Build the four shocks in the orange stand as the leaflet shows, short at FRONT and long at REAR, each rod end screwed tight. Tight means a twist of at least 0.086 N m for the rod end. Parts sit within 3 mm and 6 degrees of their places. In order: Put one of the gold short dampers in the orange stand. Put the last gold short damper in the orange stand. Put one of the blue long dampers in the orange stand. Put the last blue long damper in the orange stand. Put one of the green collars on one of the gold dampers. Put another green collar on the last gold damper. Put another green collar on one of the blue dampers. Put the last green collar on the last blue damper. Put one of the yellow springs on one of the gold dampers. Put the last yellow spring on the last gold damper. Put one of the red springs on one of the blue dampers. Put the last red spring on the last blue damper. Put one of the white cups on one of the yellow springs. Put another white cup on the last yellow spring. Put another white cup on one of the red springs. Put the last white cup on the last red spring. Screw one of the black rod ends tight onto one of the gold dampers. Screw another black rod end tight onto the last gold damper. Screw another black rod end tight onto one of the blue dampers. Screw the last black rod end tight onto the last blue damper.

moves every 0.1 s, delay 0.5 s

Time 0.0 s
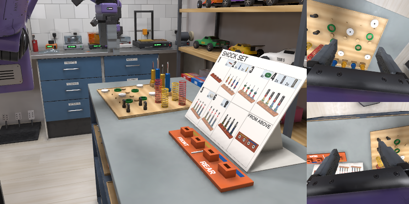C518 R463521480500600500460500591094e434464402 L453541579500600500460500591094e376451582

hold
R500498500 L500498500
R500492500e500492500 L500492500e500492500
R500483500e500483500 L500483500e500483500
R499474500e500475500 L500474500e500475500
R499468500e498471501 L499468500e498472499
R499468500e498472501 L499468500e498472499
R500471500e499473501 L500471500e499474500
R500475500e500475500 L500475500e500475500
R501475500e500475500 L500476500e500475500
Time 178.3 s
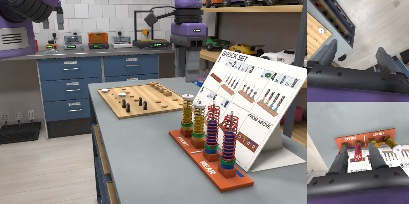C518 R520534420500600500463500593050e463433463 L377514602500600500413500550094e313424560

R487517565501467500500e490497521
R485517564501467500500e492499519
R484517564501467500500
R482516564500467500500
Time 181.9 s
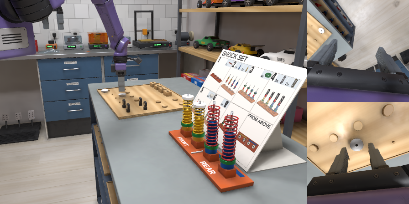C518 R462583572500600500513500401050e442463523 L377514602500600500413500550094e313425560

R500507500
hold
hold
R500500500
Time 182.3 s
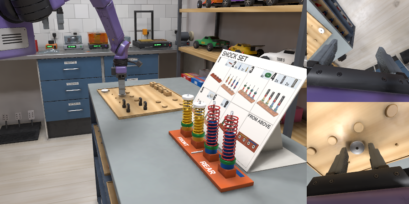C518 R462589573500600500513500401050e442468525 L377514602500600500413500550094e313425560

R500500500500500500460
R500500500500500500460
R500500500500500500465
hold
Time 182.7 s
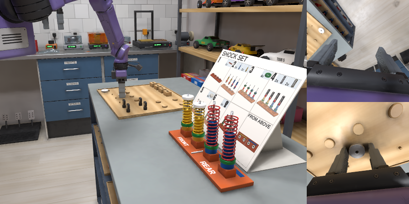C518 R462591573500600500513500401050e442470525 L377514602500600500413500550094e313425560

hold
hold
R500491500
R501481498500501500500
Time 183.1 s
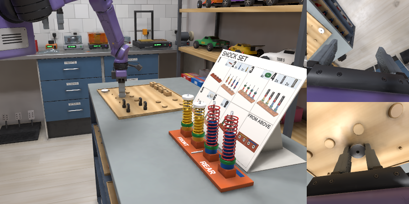C518 R462591573500600500513500401035e442470525 L377514602500600500413500550094e313425560

R506469489500505500500
R512464476500510501500
R520467460500516501500
R526473448499521501500
R530479441499524500500e512466474
R531480439499525500500e512469473
R531481439499525500500e512472471
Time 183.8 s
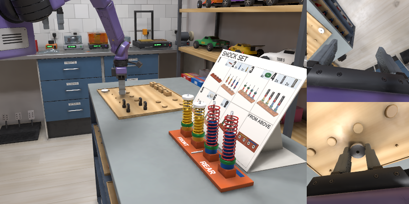C518 R463585571500600501510501400035e443462522 L377514603500600500413500550094e313425560

R531481439499525500500e513474469
R531481438499525500500e513477467
R531481438500525500500e513478466
R531481438500525500500e512480466
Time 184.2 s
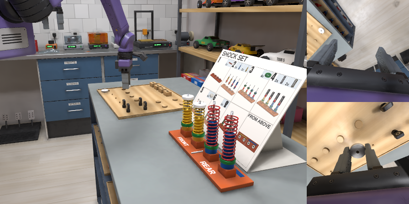C518 R472575554500600501486501401035e447449513 L377514602500600500413500550094e313424560

R532481439499525500500e510482466
R531481439499524501500e509485467
R531481439499524501500
R531481439499525500500
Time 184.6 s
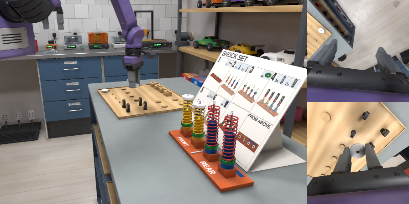C518 R483568533500600501457501410035e452440501 L377514602500600500413500550094e313425560

R531480439499525500500
R531480439499525500500
R531481439500525500500
R532481439500525500500
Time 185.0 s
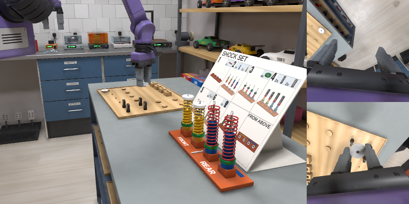C518 R494562512500600501433501426035e456434489 L377514602500600500413500550094e313425560

R532481439499525500500
R531481439499524500500e505500482
R531481439499524500500
R531480440499524499500
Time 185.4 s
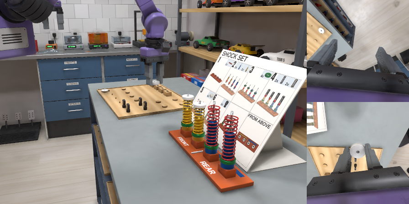C518 R504555491500600501414500449035e458431478 L377514602500600500413500550094e313424560

R532480440499525500500
R531480439499525500500
R531481439500525500500
R531481439500524500500
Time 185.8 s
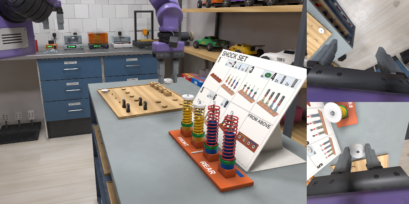C518 R515549470500600501403500476035e460431470 L377514602500600500413500550094e313425560

R531481440500524499500
R530483442499523500500
R527487447499522500500
R520499461499516500500
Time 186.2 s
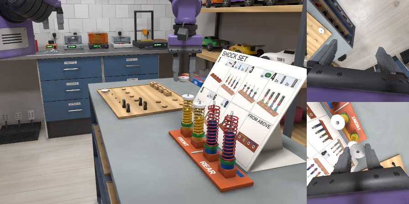C518 R526542449500600500400500506035e464434463 L377514602500600500413500550094e313425560

R512511476499510499500
R505513490
hold
hold
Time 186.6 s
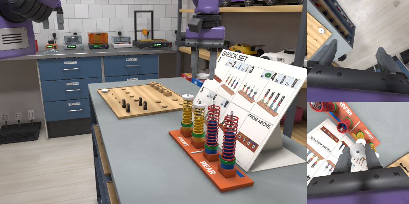C518 R537535429500600501406500534035e470440454 L377514602500600500413500550094e313425560

hold
hold
R498508500
R497515500e504505502
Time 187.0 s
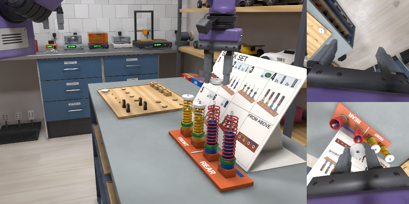C518 R541538420500600500411500545035e473445451 L377514602500600500413500550094e313425560

R497523501e507509501
R499525501e507511500
R499522500e506510498
R499517500e505508498
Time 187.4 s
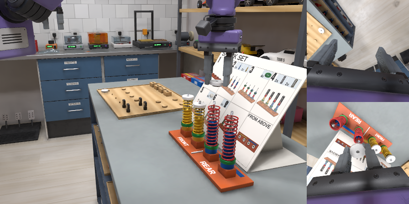C518 R541538420501600499411501545035e473445451 L377514602500600500413500550094e313424560

R500514500e504507498
R500514500e504508498
R500513500e504508498
R500510500e504506498
